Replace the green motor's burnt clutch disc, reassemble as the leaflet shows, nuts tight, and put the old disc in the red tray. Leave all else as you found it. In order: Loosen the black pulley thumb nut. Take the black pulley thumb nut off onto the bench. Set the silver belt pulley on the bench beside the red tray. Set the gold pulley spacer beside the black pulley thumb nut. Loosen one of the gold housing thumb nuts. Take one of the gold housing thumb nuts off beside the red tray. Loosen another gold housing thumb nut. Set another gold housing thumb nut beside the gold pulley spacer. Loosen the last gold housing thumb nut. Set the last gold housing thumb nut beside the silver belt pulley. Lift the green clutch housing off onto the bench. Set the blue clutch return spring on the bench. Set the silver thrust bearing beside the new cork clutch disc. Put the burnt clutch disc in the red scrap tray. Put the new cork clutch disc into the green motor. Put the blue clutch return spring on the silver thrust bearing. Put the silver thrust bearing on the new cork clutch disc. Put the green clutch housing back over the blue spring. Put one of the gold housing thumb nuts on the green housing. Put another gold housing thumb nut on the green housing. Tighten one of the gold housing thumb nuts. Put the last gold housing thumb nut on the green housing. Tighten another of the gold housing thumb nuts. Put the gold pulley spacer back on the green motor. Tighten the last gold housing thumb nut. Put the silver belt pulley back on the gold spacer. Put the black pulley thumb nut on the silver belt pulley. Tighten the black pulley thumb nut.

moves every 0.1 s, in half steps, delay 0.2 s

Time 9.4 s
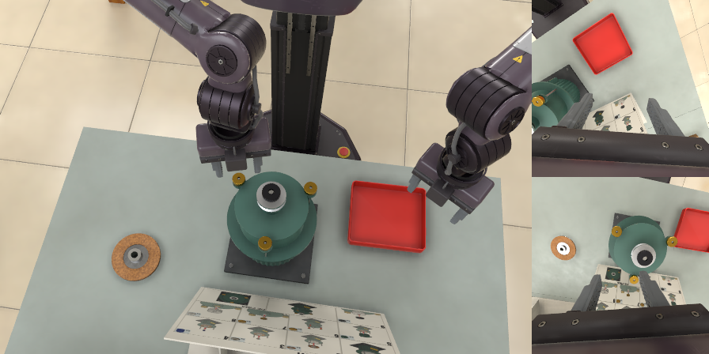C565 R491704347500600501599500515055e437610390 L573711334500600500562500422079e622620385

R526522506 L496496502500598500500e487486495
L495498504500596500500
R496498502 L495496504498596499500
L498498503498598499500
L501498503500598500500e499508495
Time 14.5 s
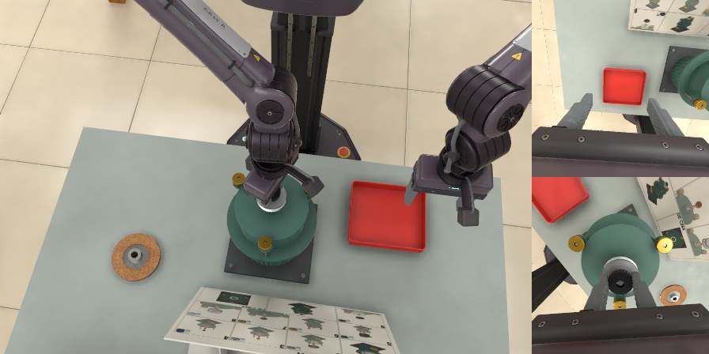C565 R501728347500600500465500406033e451613385 L572711335500600500401500515079e621617386

R494498506500390500500e499506497
R494498506500390500500e504502498
R495498504500392500500e507500500
R495498504500398500514
R495498504500430500509
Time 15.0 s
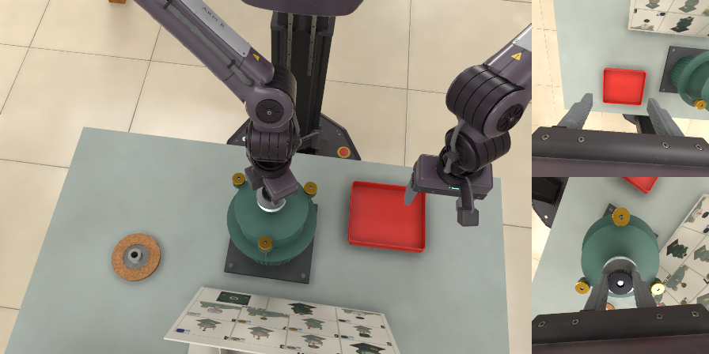C565 R501727347500600500570500429033e451612385 L572711335500600500401500515079e621617386

R495498504500468500500
R495498504500490500500
R496498502
hold
hold
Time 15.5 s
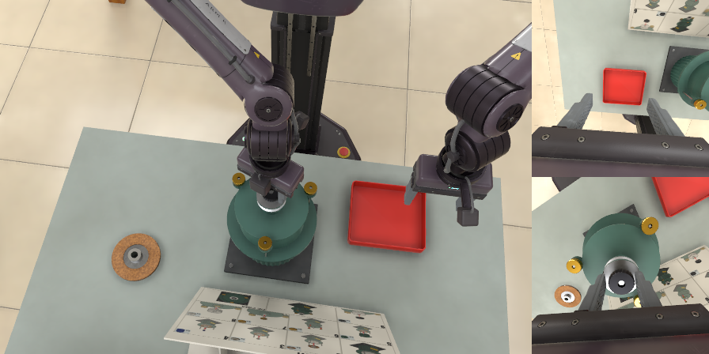C565 R500727347500600500585500448042e453610386 L572711335500600500401500515079e621617386

hold
hold
hold
hold
R498500503500546500500
R498500503500594500500
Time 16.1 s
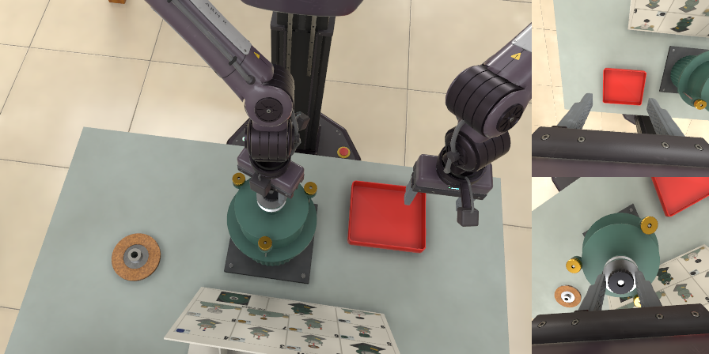C565 R500727347500600500585500448042e453610386 L572711335500600500401500515079e621617386

R496498502500610500500
R497498501500610500500
R499498502500608500500
R500498504500608500500
R498500503500610500500
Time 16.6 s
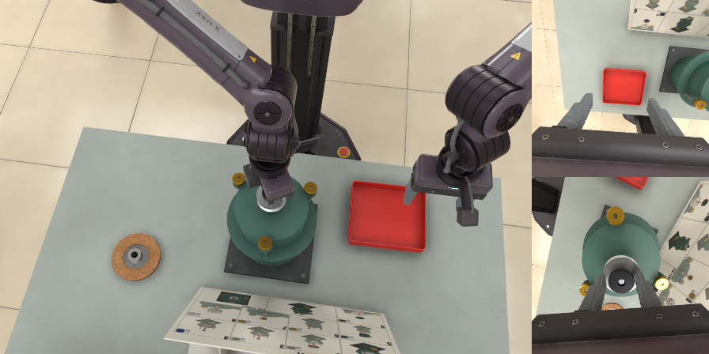C565 R500727347500600500514500401042e446619383 L572711335500600500401500515079e621617386

R498500503500610500500
R498498503500608500500
R498498503500608500500e492528493
R498500503500610500500
R498500503500610500500
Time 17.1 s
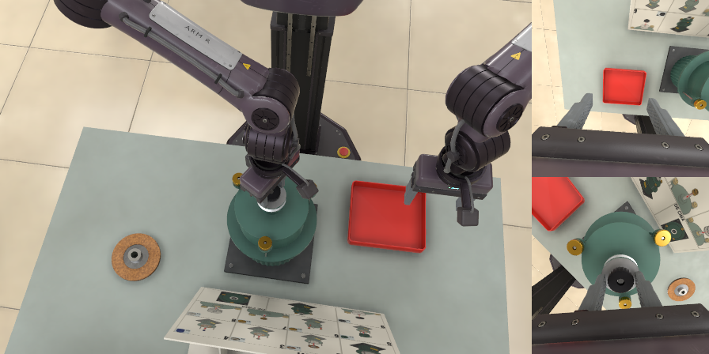C565 R500727348500600500422501438042e441627381 L572711335500600500401500515079e621617386

R499500502500608500500e498522496
R497498501500608500500e505504499
R499498502500610500500e507494500
R500498504500610500500e505500499
R498498503500608500500e504506498
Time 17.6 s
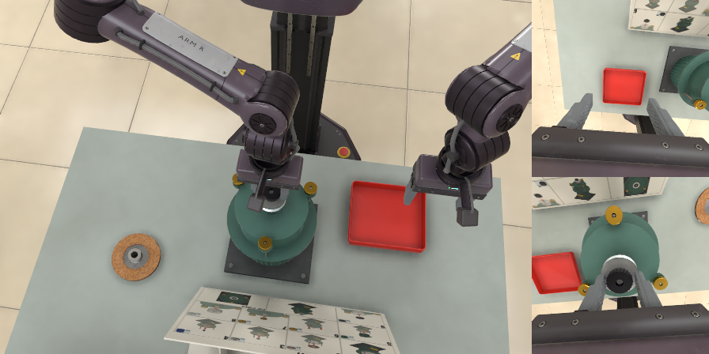C565 R500727347501600500407501537042e440631381 L572711335500600500401500515079e621617386

R496500502500608500500e504506498
R498498503500610500500e505500499
R498498503500610500500e505502499
R499498502500610500500e504506498
R498500503501610498500e504506498
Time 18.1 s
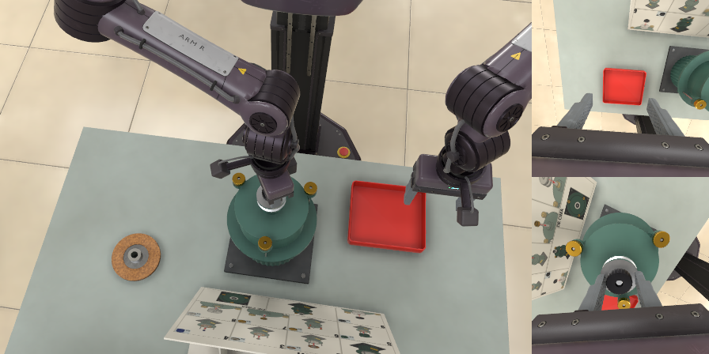C565 R500727347500600500485500599042e439631381 L572711335500600500401500515079e621617386

R498500503501608498500e504494500
R498498503500608500500
R498496503500610500500e505502499
R498500503500604500479e505500499
R499498502500568500500
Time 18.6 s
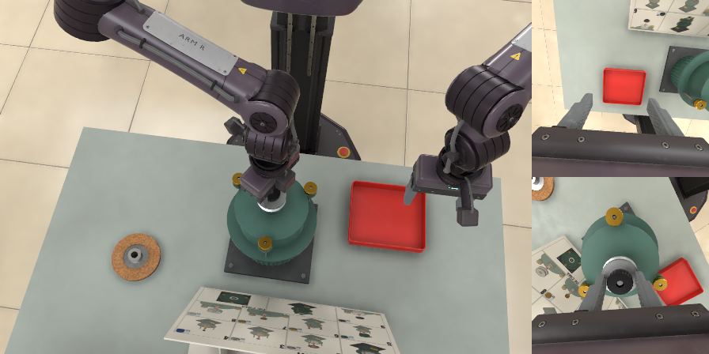C565 R500727348500600500585500553042e439631381 L572711335500600500401500515079e621617386

hold
R496498502500464500500
R498498503500414500500
R498498503500394500500e515472502
R498498503500390500500
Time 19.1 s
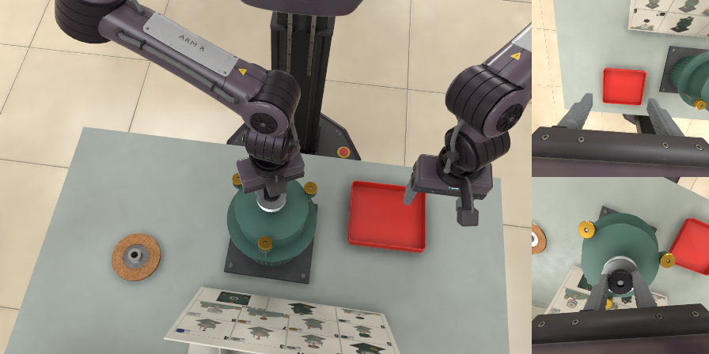C565 R500727347500600500584500554033e440630381 L572711335500600500401500515079e621617386

R500498504500390500500
R500498504500390500500e520470505
R500498504500390500500
R499498506500390500500
R499498506500390500500e524470507
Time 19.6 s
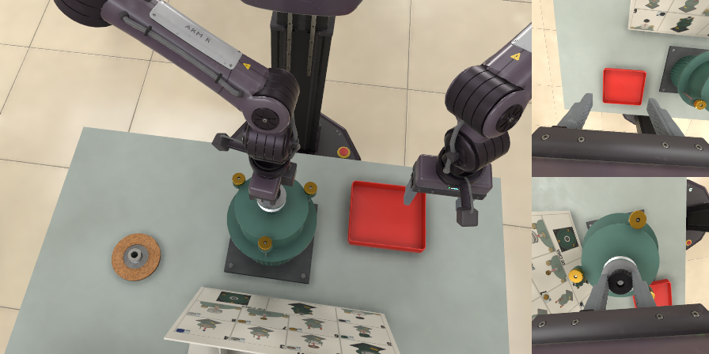C565 R500727347500600500505500600033e444622382 L572711335500600500401500515079e621617386

R500498507500390500500
R500498507500390500500
R499498509500390500500
R499498509500390500500e517486503
R498498508500390500500e507498500
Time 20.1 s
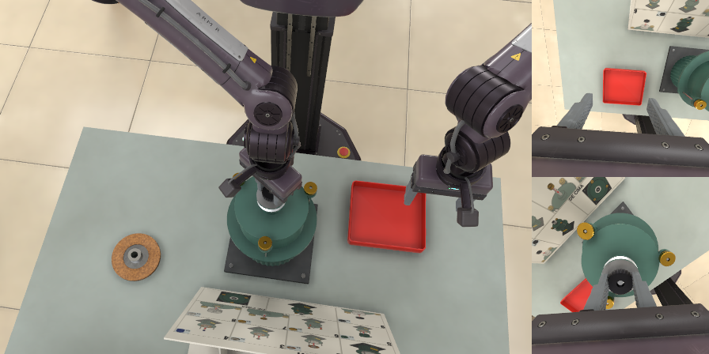C565 R500727347500600500411500545033e450614385 L572711334500600500401500515079e621617386

R498498508500390500500e501504498
R498498508500392500500e503502499
R498498508500392500500e503502499
R498498508500390500500e501504498
R495498509500390500500e501502498
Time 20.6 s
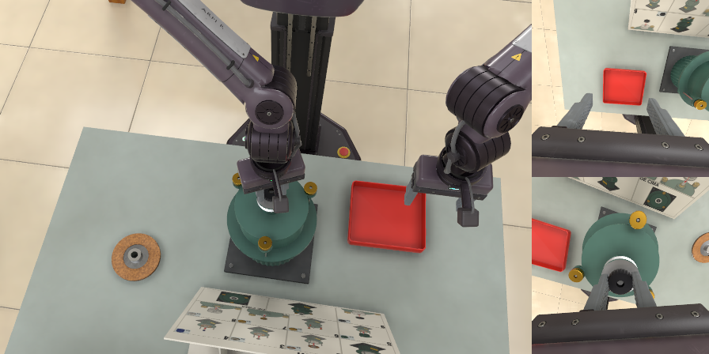C565 R501727347500600500411500455033e451613385 L572711335500600500401500515079e621617386

R496498507500390500500e499504497
R496498507500390500500e498506496
R496498507500392500500e504502498
R494498506500392500500e504500500
R494498506500390500500e501504498
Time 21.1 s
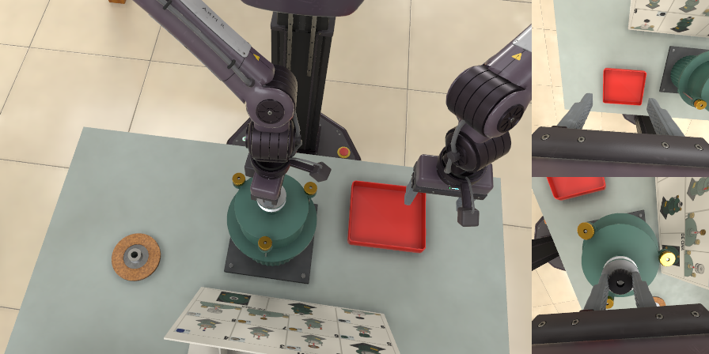C565 R501727347500600500495500400033e451612385 L572711335500600500401500515079e621617386

R494498506500390500500e509496501
R495498504500398500514
R495498504500432500509
R495500504500476500500
R495500504500536500500
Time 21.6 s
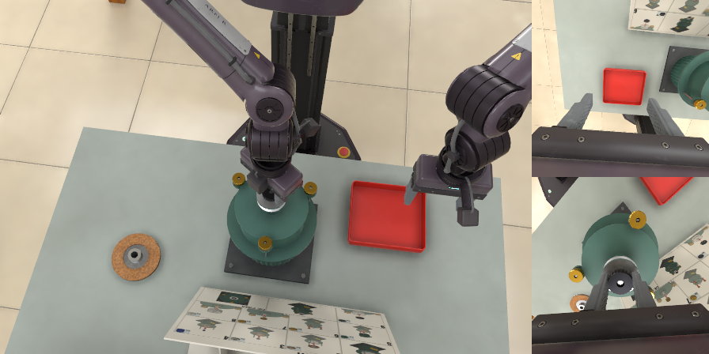C565 R501727347500600500583500444033e453610386 L572711335500600500401500515079e621617386

R495500504500586500500
R498498503500608500500
R499498502500612500500
R499498502500610500500
R499498502500608500500
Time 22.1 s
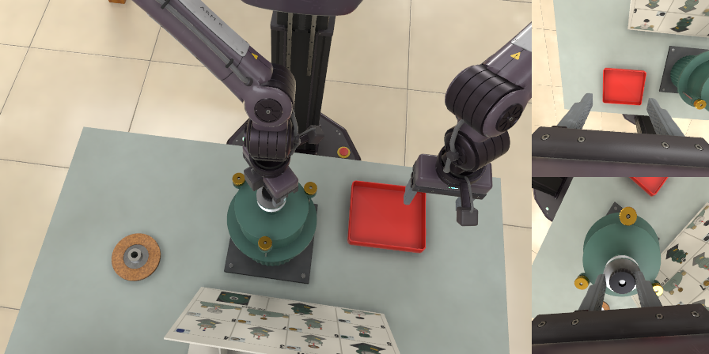C565 R500727348500600500525500403042e448616384 L572711335500600500401500515079e621617386

R500500504500608500500
R498500503500610500500
R497498501500610500500e487526495
R499498502500610500500
R501498503499608502500
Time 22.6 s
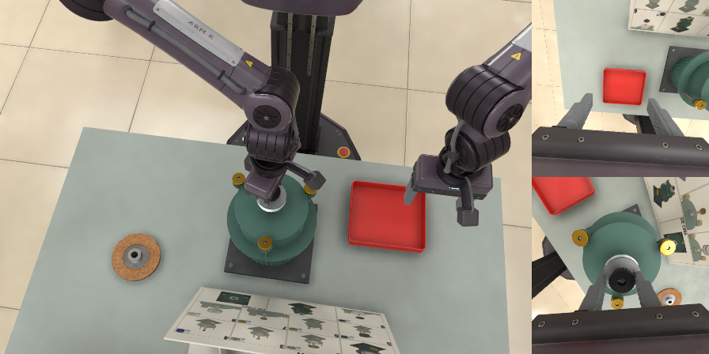C565 R500727348500600501436501423042e442624382 L572711335500600500401500515079e621617386

R498500503500608500500
R498500503500610500500
R498500503500610500500e499514497
R498498503500608500500e503502499
R498498503500608500500e507494500
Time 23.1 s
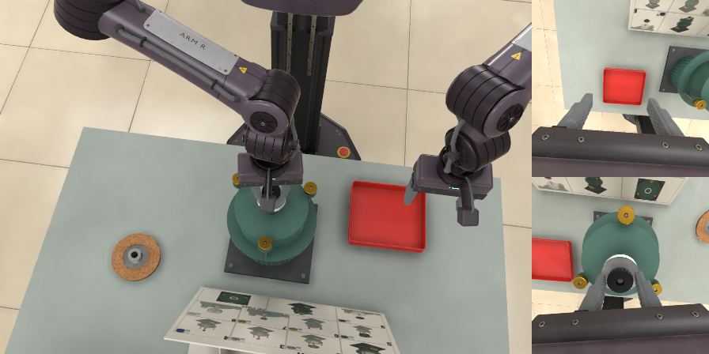C565 R500727347500600500404500527042e439631381 L572711335500600500401500515079e621617386

R498498503500610500500
R499498502500610500500e505500499
R497500501500608500500
R499498502500608500500e505500499
R498500503500610500500e504504498
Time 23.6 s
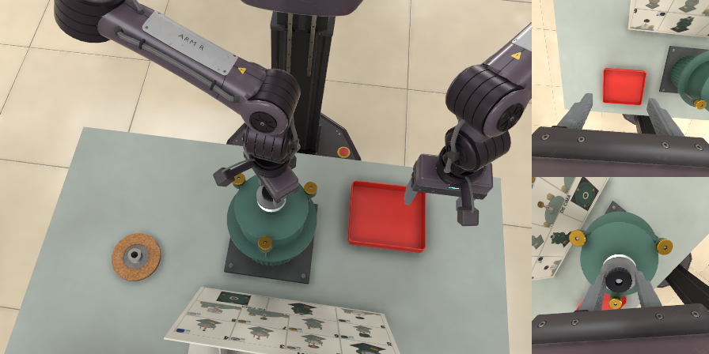C565 R500727347500600500465500594042e439632381 L572711335500600500401500515079e621617386

R498498503500604500479e505498499
R498500503500574500500
R498498503500542500500e505500499
R498498503500518500500
hold
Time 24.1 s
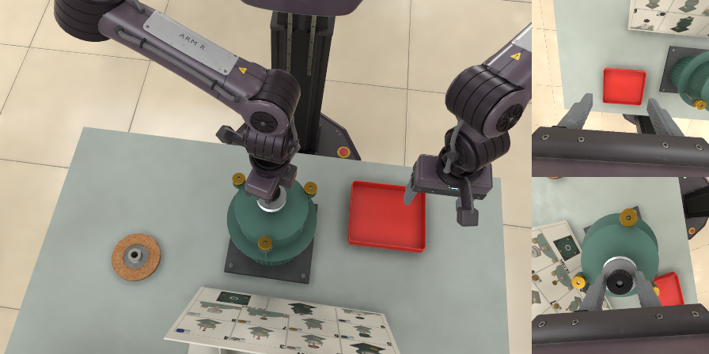C565 R501727347500600500549500587041e440631381 L572711335500600500401500515079e621617386

hold
hold
hold
R500498504500454500500
R500498504500406500500
R500498504500390500500e517472503
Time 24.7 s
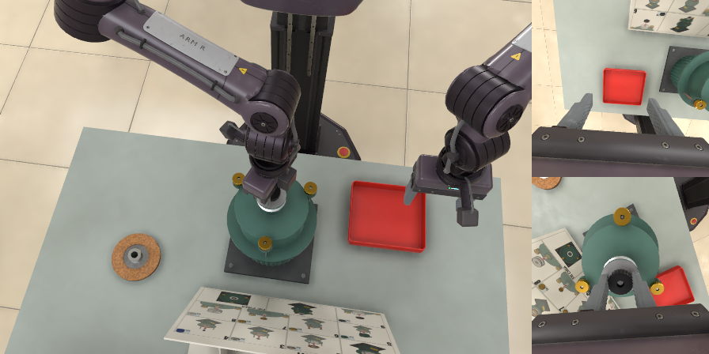C565 R500727347500600500549500587033e440630381 L572711335500600500401500515079e621617386

R499498506500390500500
R499498506500388500500
R500498507500388500500e520468505
R500498507500388500500
R500498507500388500500
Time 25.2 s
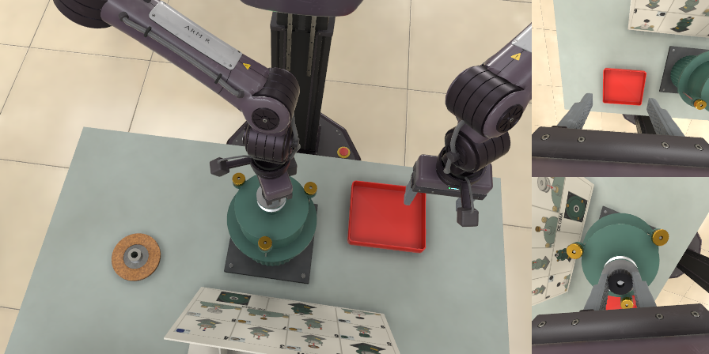C565 R500727347500600500451500587033e444622382 L572711334500600500401500515079e621617386

R499498509500388500500e525470508
R498498508500388500500e527468509
R498498508500388500500e527472509
R498498508500388500500e516486505
R498498508500388500500e505500499
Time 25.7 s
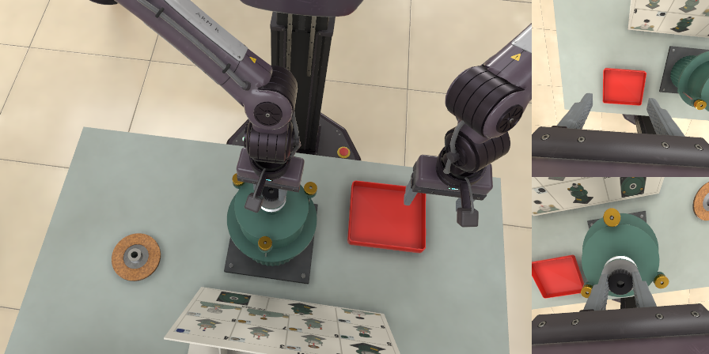C565 R501727347500600500400500491033e450613385 L572711335500600500401500515079e621617386

R497498510500388500500e507498500
R495498509500388500500e504500500
R495498509500388500500e501504498
R496498507500390500500e501504498
R496498507500390500500e504502498
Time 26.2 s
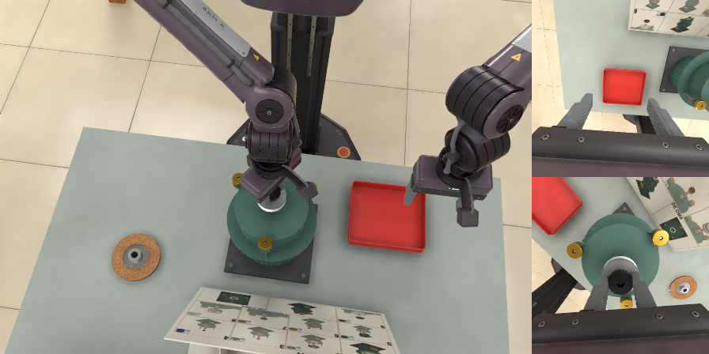C565 R501727347500600500450500413033e450612385 L572711335500600500401500515079e621617386

R496498507500388500500e504502498
R494498506500388500500e504500500
R494498506500388500500e504500500
R495498504500396500514e511494502
R495498504500424500509
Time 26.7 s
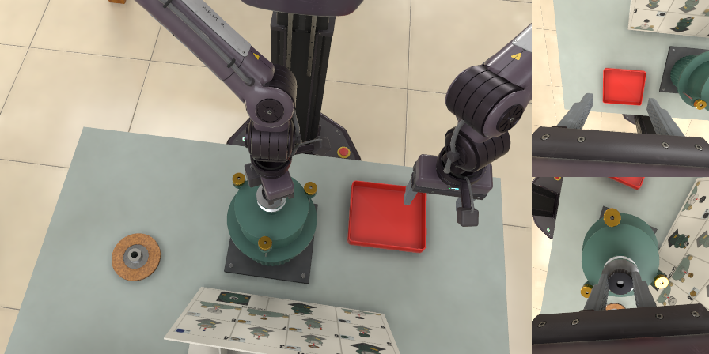C565 R501727347500600500550500413033e451612385 L572711335500600500401500515079e621617386

R495498504500464500500
R498498503500528500500
R499500502500582500500
R499500502500604500500
R497498501498610499500
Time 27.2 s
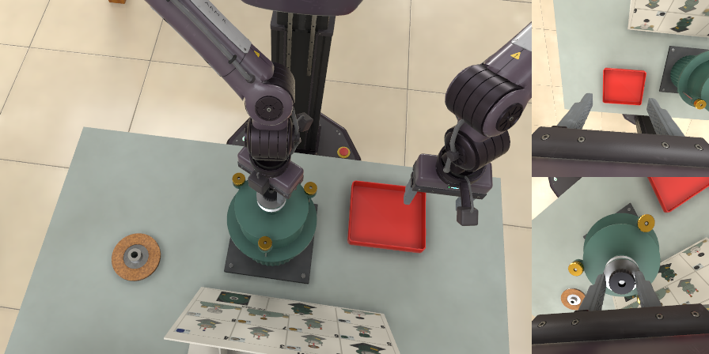C565 R501727348500600500570500428042e451613385 L572711335500600499401500515079e621617386

R498498503498610499500
R498498503500608500500
R498498503500610500500
R498500503500610500500e488528493
R499500502500610500500
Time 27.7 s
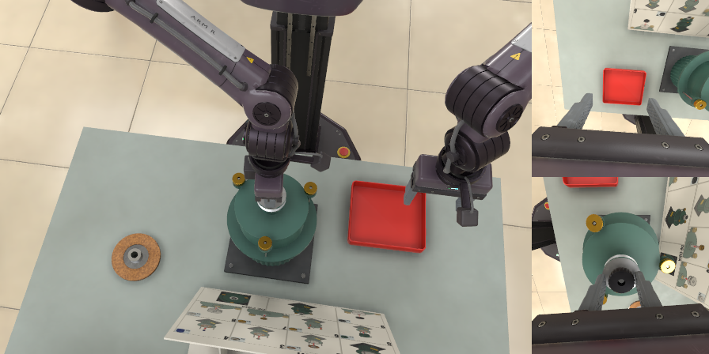C565 R500727347500600500473500404042e444622382 L572711335500600500401500515079e621617386

R499498502500610500500
R498498503500608500500
R498500503500608500500
R498500503500608500500
R498498503500610500500e501506498
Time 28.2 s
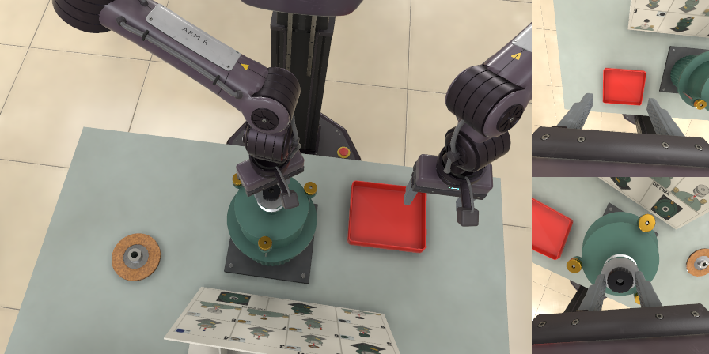C565 R500727347500600500403500475042e440630381 L572711335500600500401500515079e621617386

R499498502500610500500
R499498502500610500500e505500499
R498500503500610500500e507494500
R498498503500608500500e507494500
R498498503500608500500e504506498
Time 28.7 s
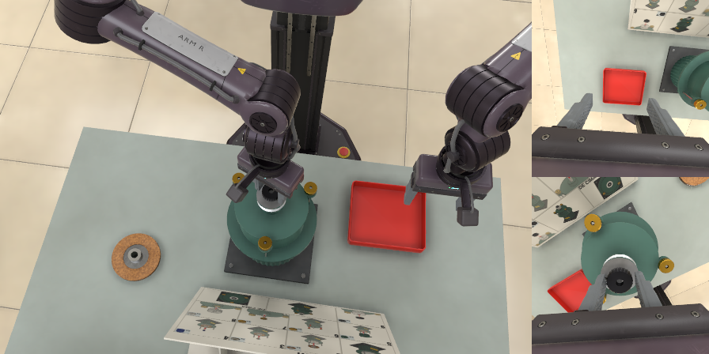C565 R500727347500600500438500578042e439631381 L572711335500600500401500515079e621617386

R498498503500610500500e505500499
R498500503500610500500e504506498
R499498502500610500500e504506498
R499498502500610500500e501506498
R498500503500610500500e503500499
